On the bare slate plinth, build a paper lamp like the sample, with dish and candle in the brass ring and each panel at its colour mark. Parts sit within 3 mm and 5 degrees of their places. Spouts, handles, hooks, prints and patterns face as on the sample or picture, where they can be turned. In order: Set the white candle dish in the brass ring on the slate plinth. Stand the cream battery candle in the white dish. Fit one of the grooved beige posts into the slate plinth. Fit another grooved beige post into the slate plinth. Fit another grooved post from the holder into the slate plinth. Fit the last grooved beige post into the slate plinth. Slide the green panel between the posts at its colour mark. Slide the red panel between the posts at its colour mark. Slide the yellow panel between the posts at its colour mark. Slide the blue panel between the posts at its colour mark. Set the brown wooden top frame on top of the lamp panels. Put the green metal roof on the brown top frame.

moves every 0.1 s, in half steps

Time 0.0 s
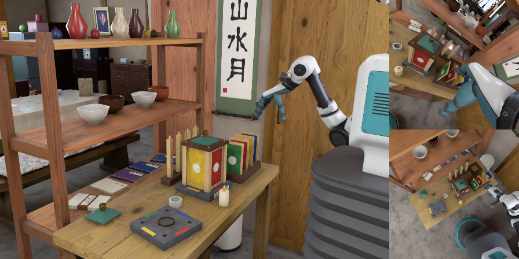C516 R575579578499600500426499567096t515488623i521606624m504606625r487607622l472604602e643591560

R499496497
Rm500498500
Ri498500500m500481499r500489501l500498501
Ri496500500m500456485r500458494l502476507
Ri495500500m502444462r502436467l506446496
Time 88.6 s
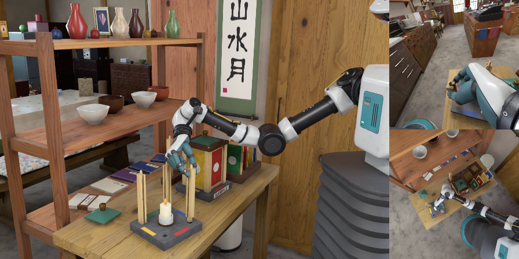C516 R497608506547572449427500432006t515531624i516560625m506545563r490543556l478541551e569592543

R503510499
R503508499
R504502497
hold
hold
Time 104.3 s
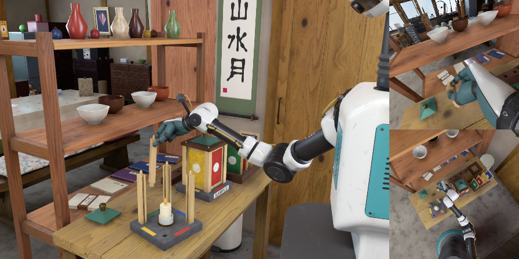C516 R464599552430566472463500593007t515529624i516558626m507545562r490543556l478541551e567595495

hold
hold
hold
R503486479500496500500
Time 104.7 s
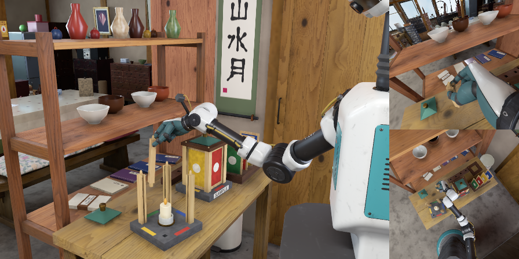C516 R464598552430566472463500593007t515529624i516558626m507545562r490543556l478541551e567595495

R504476455501492498500
R503462428502488496500
R504458411503484495500
R506454399503482495500
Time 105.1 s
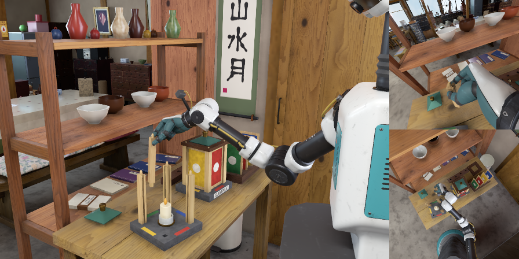C516 R465593540434568468457500590007t515529624i516558626m507545562r490543556l478541551e569597494

R509456393503480495500
R510462390502480496500
R513470389502480496500
R518484387502482496500
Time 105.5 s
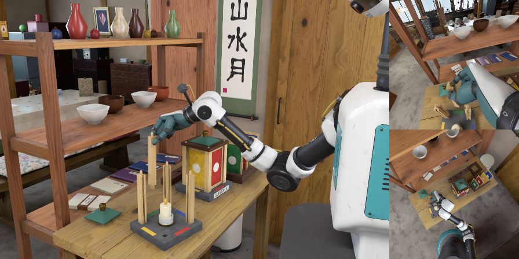C516 R467586520440570462446500584007t515529624i516558626m507545562r490543556l478541551e569601490

R525498388501482498500
R531520393501484498500
R536538402500486500500
R537556409498488499500
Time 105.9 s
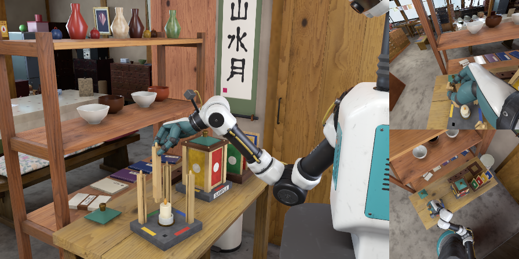C516 R473590499445571456438500578007t515529624i516558626m507545562r490543556l478541551e573609481

R535562421497490501500
R526562441498492499500
R515554463500494500500
R507538481
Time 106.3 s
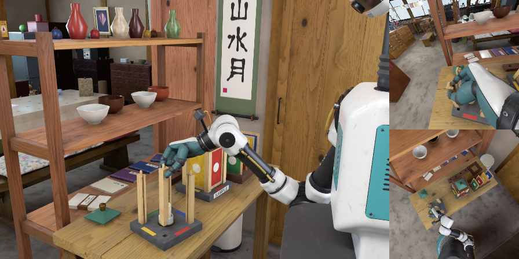C516 R478602487447571453434500575007t515529624i516558626m507545562r490543556l478541551e581617470

R502526492
hold
R499502497
hold
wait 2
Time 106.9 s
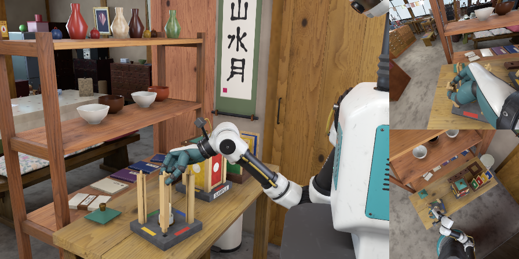C516 R478605486448571453433500574007t515529624i516558626m507545562r490543556l478541551e583618468

hold
hold
R499498497
Rt503518495
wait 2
R502504501
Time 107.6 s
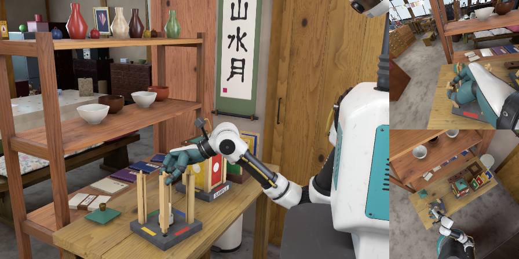C516 R478605486448571453433500574007t516529624i516558626m507545562r490543556l478541551e583618468

R502510501
R502512501
R501510498
R501512498
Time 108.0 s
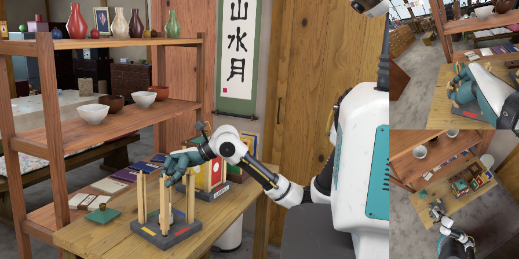C516 R479608487448571453433500574007t516529624i516558626m507545562r490543556l478541551e585618468

R501514498
R501510498
hold
hold
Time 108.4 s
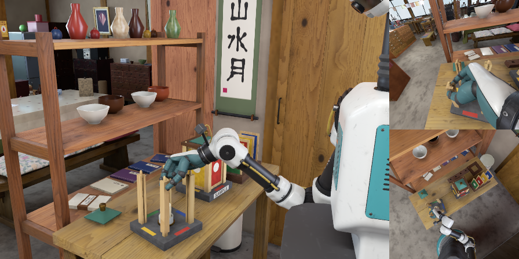C516 R479610487448571453433500574007t516529624i516558626m507545562r490543556l478541551e586619468

R499500497
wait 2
Rt501509498i501491497
R499502497t499500500i500499500
R499500497t500498500i500502500
R499498497t500496500i500504500
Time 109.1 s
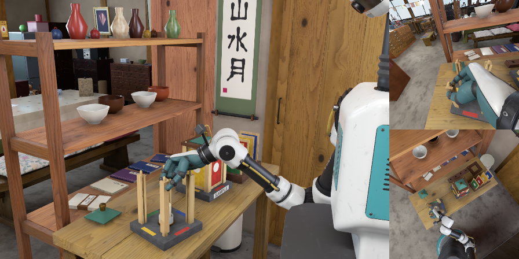C516 R479610487448571453433500574010t516527625i516559626m507545562r490543556l478541551e586619467

R501486498t500494499i499510499m500500502r500499502l500499501
R501474498t499495499i499510499m500497504r500496504l501497503
R499464497t499500500i499506500m500499506r500499505l501498505
R499464497m500500506r500499503
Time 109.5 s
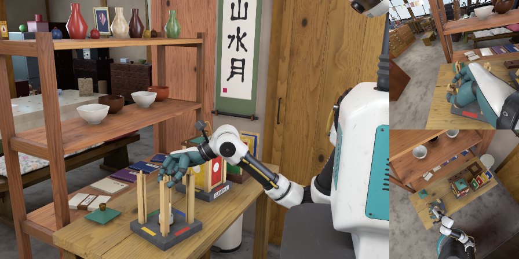C516 R479607487448571453433500574018t516522624i516569625m507543566r490541559l479539554e584618469

R499472497t499503500m500500506r500500506
Ri500499500m499500506l500501503
Rm499499504r500499505
Rm500500502r500500502l500500503
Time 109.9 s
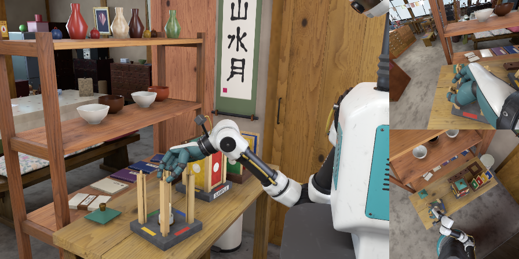C516 R479604487448571453433500574015t515525624i515569626m506543573r490540565l478540557e583617470

Rm500500501r500500501
Rt500504501i500494500
R501498498
Rt500504500i500494500
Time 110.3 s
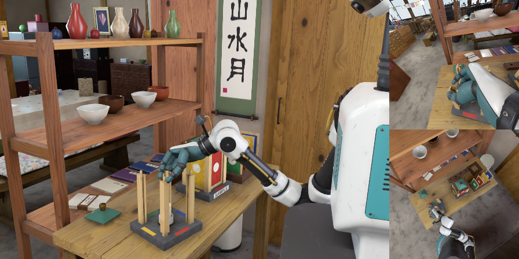C516 R479604487448571453433500574010t515528625i516564626m506543574r490540566l478539559e583617470

R501500498t500506500i500494500
Rt500506500i500494500
R499502497t500505500i501494500
Rt500505500i501493500
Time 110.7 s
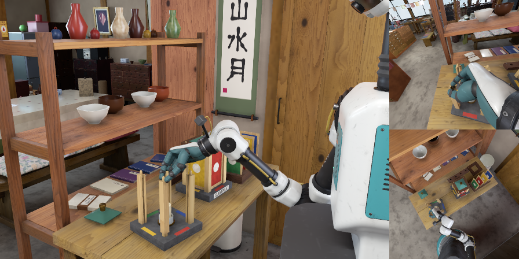C516 R479604487448571453433500574001t516534625i516557626m506543574r490540566l478539559e583617470

R500502496t500506500i501494500
R501506494
R501512494t499507499i500498499
R500520496500500500500t499506498i501492498
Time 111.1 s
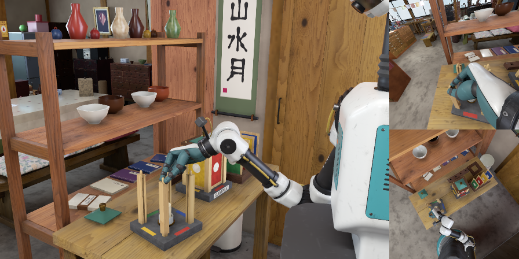C516 R479605486447571453433500574000t516536626i516555627m506543574r490540566l478539559e584618469

R499526497t499511496i501488496m500500498r500500498l501500499
R499530497t500516494i503484494m500500497r500500497l501500497
R499532497t500517494m500500497
R499534497m500500497r500500497
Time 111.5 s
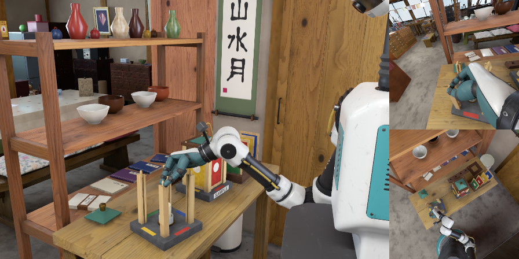C516 R479608486446570453433499574000t520537625i519554626m506543571r490540563l479539557e586618468

R499538497i501484494m500500497r500500497l501500498
R498540499m500500497l501501498
R496540498t496515495m500500497r500500497l500501498
Rm500500497l500500498
Rm500500497r500501497l500500498
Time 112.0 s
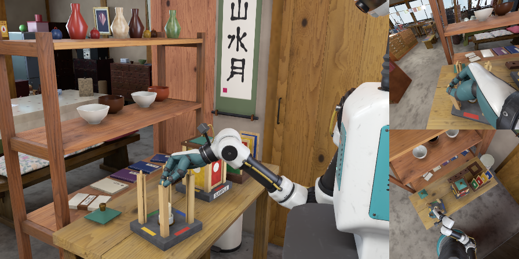C516 R479608486445569453433497574000t521537625i519554627m506543566r490540559l479540554e587618468

hold
Rm500501497r500501498l500501498
hold
R497536496r500501498
R499518497
R501500498
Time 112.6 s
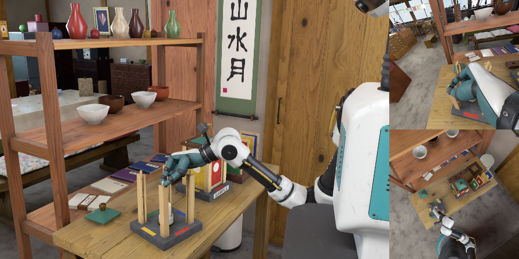C516 R479608487446570453433499574000t520537625i519554626m506544563r490542556l478541551e586618468

R501496498r499502499l500501499
hold
R500500496
hold
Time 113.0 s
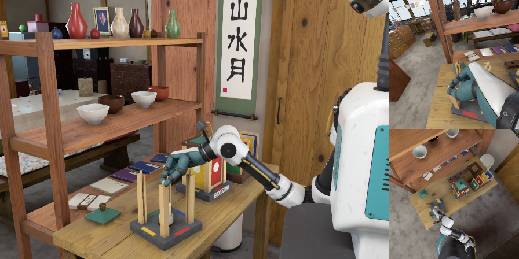C516 R479608487447570453433500574000t518537625i518554626m506544563r490543555l478542550e586618469

hold
R499500497t500512496i501488495
R499498497t500504499i500496499
Rt500499500i500501500
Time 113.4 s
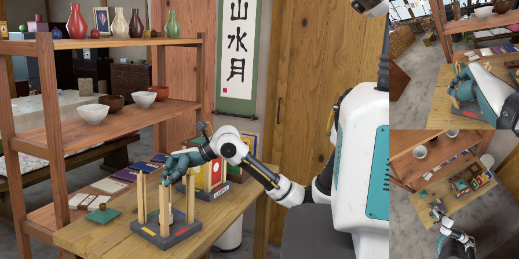C516 R479608487447571453433500574000t518536625i518555627m506544563r490543555l478542550e586618469

R499492497t500497500i500503500
R499476497t500495500i500507501
R501450498t498484499i498519499m500499505r500498504l500498504
R504418506502504501500t498479498i498528497m500500506l500499503
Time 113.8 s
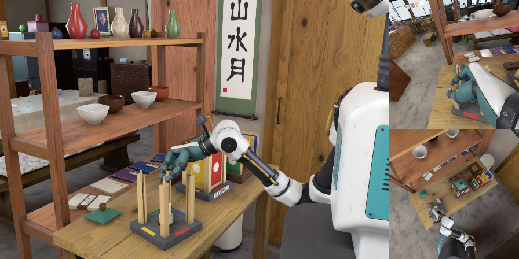C516 R479602487447571453433500574012t517526625i517563628m506544565r490542557l478541552e584617470

R507400517501510498500t498487499i498518497m500500506r500498507l501498506
R516398541501520498500t498496500i498507499m500500506l501499502
R525414563502528496500m500499505r500500503l501498503
R532446582504536495500t499502500r500500502l501499503
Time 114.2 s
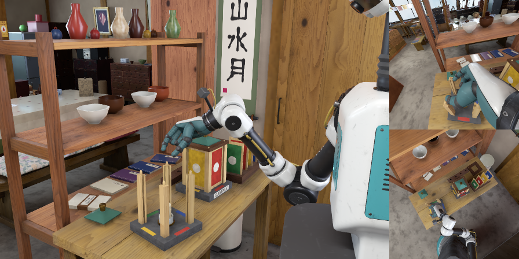C516 R482584497442572462445500583027t515518625i515576625m506543573r490541563l479539556e580609483

R533472589504540495500m500500502r500500502
R534492591502542496500i500499500r500500502
R534498591502542496500r500500502l500500501
R534502591503542495500
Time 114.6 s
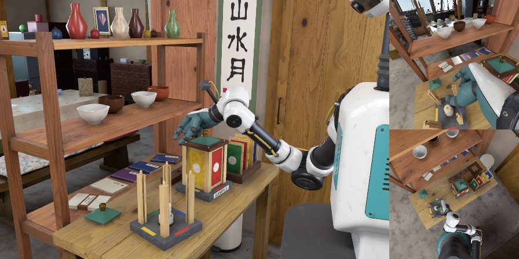C516 R489583516436574480470500595026t515519624i515575626m506543574r490541565l479539559e588601494

R532500591503542495500r500499501
R532502591501542494500
R532502591501542494500
R533502593501542494500
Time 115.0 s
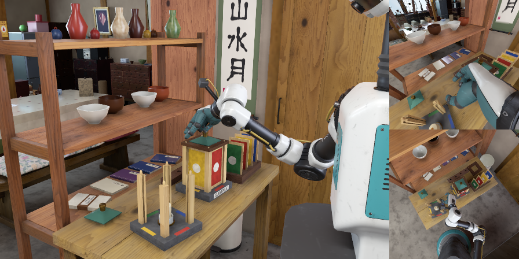C516 R495584535436577499498500600026t515519624i515575626m506543574r490540566l479539559e591596499

R531500592501542494500
R531500592501542494500
R530502590500542496500
R532502591500542496500
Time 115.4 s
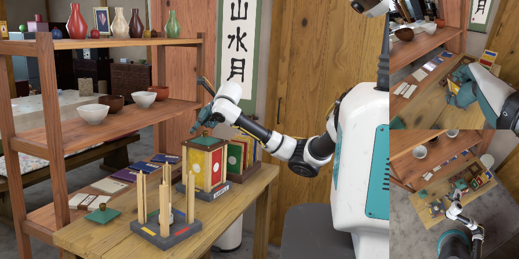C516 R502585555441579516526500597026t515519624i515575626m506543574r490540566l479539559e587594501

R533502593498542495500
R536502597498542495500
R541502599498542495500
R548504600498540495500
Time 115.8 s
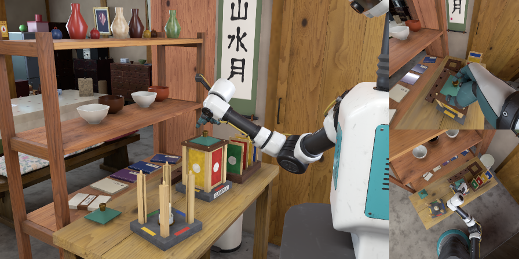C516 R509586575450582529552501585026t515519624i515575626m506543574r490540566l479539559e579591502

R557506600498536495500
R566510593498528495500
R578512588498522495500
R590514576
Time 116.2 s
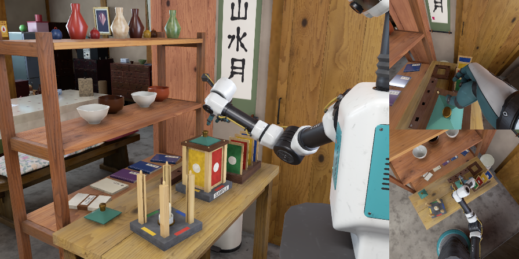C516 R523589594459584536566501575026t515519624i515575626m506543574r490540566l479539559e577585506

R601520563499500497500
R600532550499492497500
R592542539499490497500
R568554525498492499500
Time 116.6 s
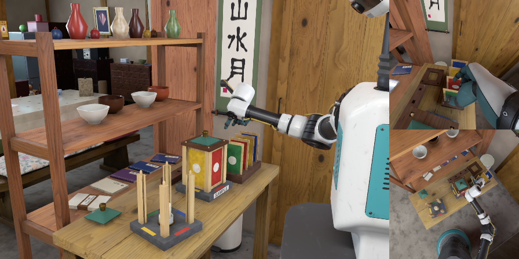C516 R541597605459585533563500577026t515519624i515575626m506543574r490540566l479539559e599575512

R544556514500494500500
R521548503500496500500
R509534500
R503516499
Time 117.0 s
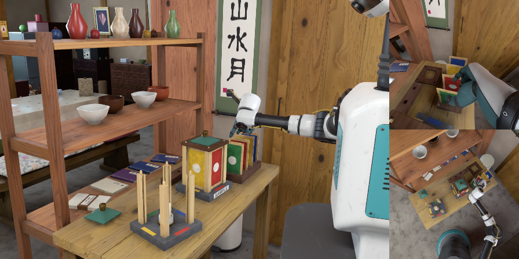C516 R545606606458585532561500579026t515519624i515575626m506543574r490540566l479539559e607572512

R502506496
hold
hold
hold
hold
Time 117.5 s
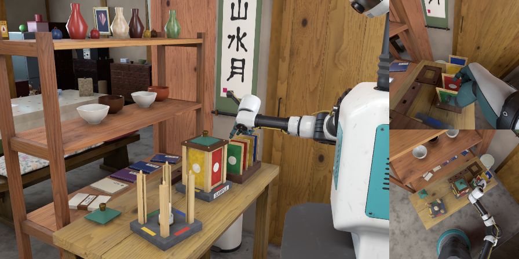C516 R546607606458585532561500579026t515519624i515575626m506543574r490540566l479539559e607573512

R493510506t500503500i500496500
R485526513t500504500i500495500
R478540514t500504500i500495500
R478538514t500504500i500494500
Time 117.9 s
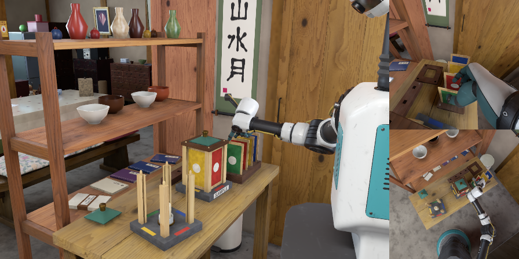C516 R543611609458585532561501579020t515522624i515571626m506543574r490540566l479539559e599580510

R485530508t500504500i500494500
R489518504t500504500i500494500
Rt500504500i500494500
Rt500504500i500494500
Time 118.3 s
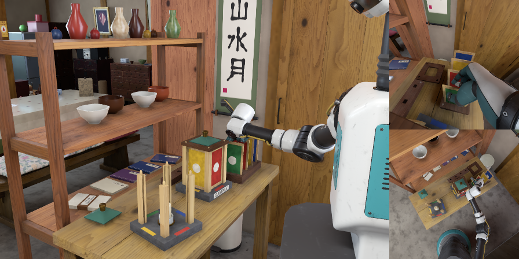C516 R540616610458585532561500579013t515526624i515564626m506543574r490540566l479539559e592584508

Rt500504500i500494500
Rt500504500i501494500
Rt500504500i501494500
Rt500504500i501494500
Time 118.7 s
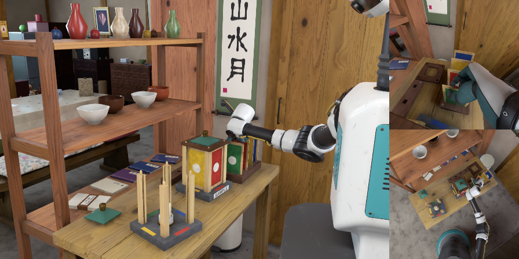C516 R541616610458585532561500579005t515530624i516557626m506543574r490540566l479539559e592584508

Rt500504500i501494499
Rt500505500
Rt500505500i500497499
Rt500505500
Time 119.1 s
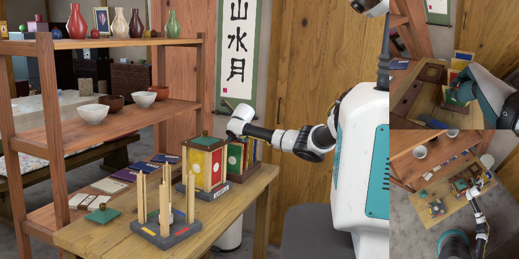C516 R541616610458585532561500579000t515534624i517552625m506543574r490540566l479539559e592584508

Rt500503499i500497499
Rt500506497i501492497m500500498r500501498l500501499
Rt501509496i502488495m500500497r500500497l501500497
R502496496m500500497l501501497
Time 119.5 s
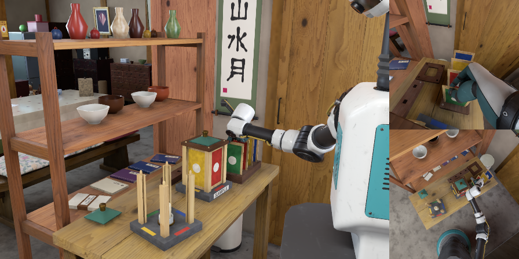C516 R541616610458585532561500579000t515536624i517551625m506544572r490541564l478539558e592584508

Rt501510497i502490496m500500497r500500497
Rm500500497r500500497l501501498
R502496496m500500497l500500498
Rm500500497r500500497l500500498
hold
R502484496m500500497r500501497l500501498
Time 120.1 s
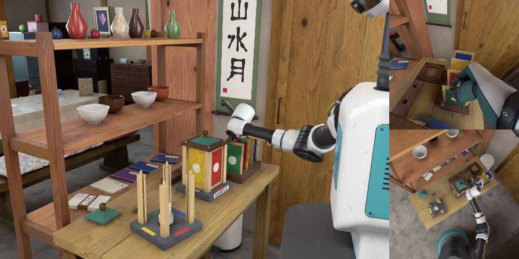C516 R541616610458585532561500579000t515536624i517551625m506544567r490540560l479540554e592584508

R502460496
R502428496m500500497r500501498l500501498
R502402496
R502384496
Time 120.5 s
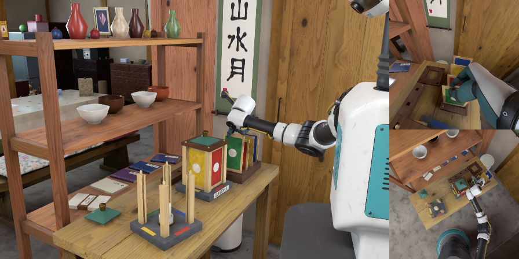C516 R541605610458585532561500579000t515536624i517551625m506544564r490541557l478541552e594579510

R502374496m500501499r500501499l500501499
R502374496
R502374496
R502374496r499501499
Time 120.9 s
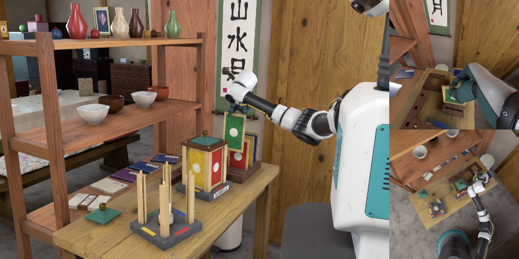C516 R541581610458585532561500579000t515536624i517551625m506545563r490542557l478542551e592571514

R500374496
R495376491500498500500
R489376481502494501500
R475388464503488499500
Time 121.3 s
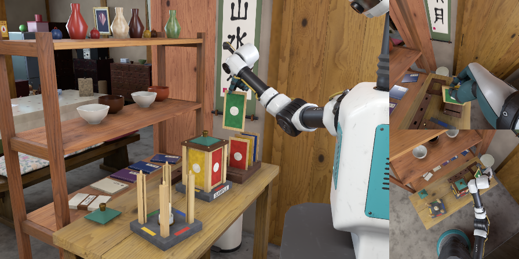C516 R540557609457585531560500580000t515536624i517551625m506545563r489543556l478542551e578563515

R459410441503480499500
R444438422501470498500
R436468412500464500500
R429490407500462500500
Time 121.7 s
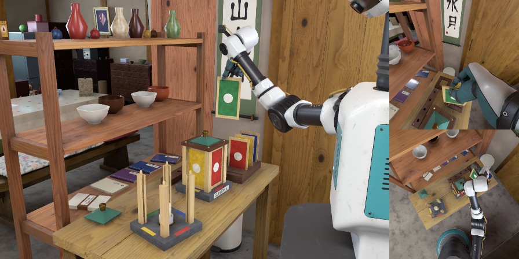C516 R530544596453585524545499589000t515536624i517551625m506545563r489543556l478542551e574562515

R428502404500462500500
R426508403500462500500
R425510402500460500500
R425510402499460502500
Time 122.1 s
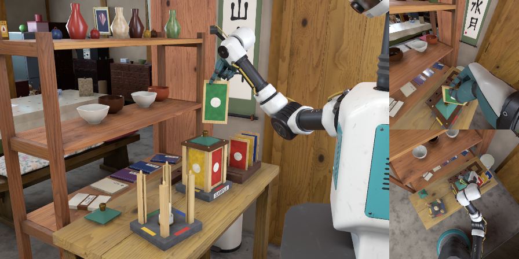C516 R515546577449585513521498598000t515536624i517551625m506545563r489543556l478542551e576567513

R425510402499462502500
R426510403500462500500
R424510404500462500500
R424508404502460501500
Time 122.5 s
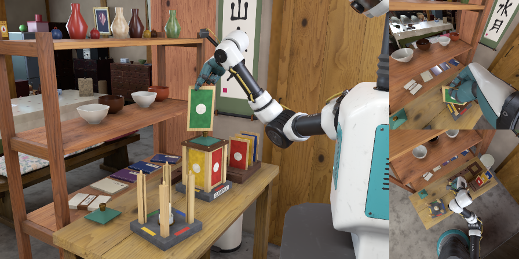C516 R501549558447585499495498600000t515536624i517551625m506545563r489543556l478542551e570573510

R424506404501462503500
R426508403499462502500
R426508403500462500500
R426508405500462500500
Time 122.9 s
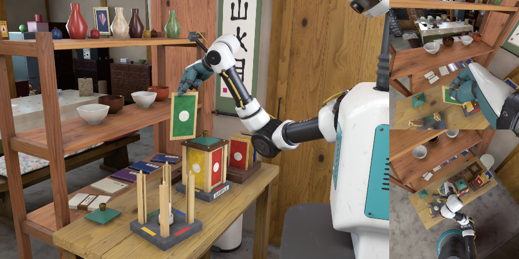C516 R486551539449585486470497595000t515536624i517551625m506545563r489543556l478542551e557579502

R424508404502462501500
R426512405502462501500
R429516407502462501500
R438524420499468502500
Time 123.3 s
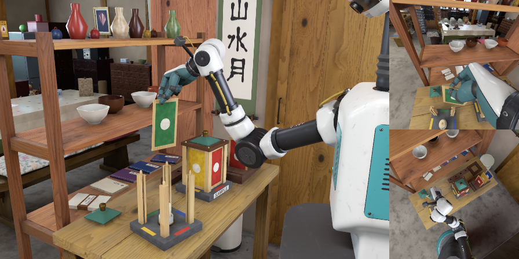C516 R472554520454585474447496584000t515536624i517551625m506545563r489543556l478542551e544582490

R452532437499476502500
R472534460500486500500
R488530479500492500500
R497516492
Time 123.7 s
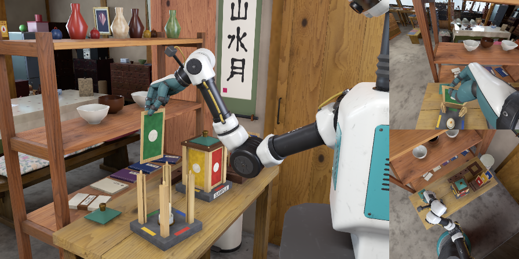C516 R465561511457585469437496577000t515536624i517551625m506545563r489543556l478542551e541587484

R501506498t502510497
hold
R502496496
hold
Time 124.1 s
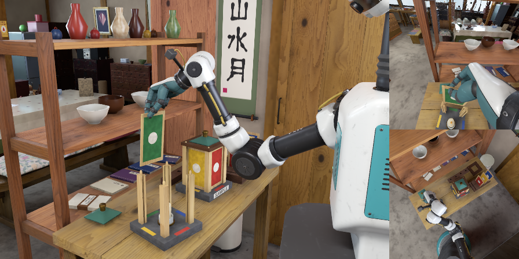C516 R465562511457584468436497577000t516536624i517551625m506545563r489543556l478542551e542588484

hold
R502498496501504498500
R502500496501506494500
R500502496500508491500
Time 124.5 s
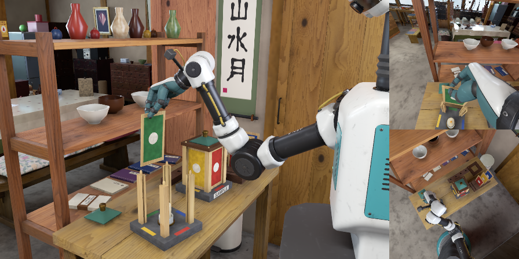C516 R465562511457585469438497578000t516536624i517551625m506545563r489543556l478542551e541588482

R498502495499508493500
R499502497500506496500
R501504498
R503512499
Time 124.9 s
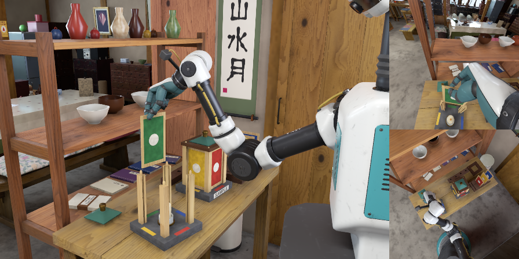C516 R464563511459587471441500581000t516536624i517551625m506545563r489543556l478542551e538587480

R502522496
R502518496
hold
hold
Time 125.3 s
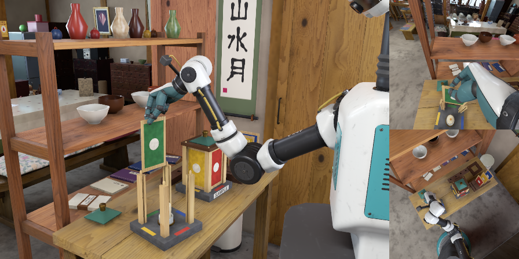C516 R464567511459587471441500581000t516536624i517551625m506545563r489543556l478542551e540589480

hold
hold
R501496498500498500500
R503498499500496500500
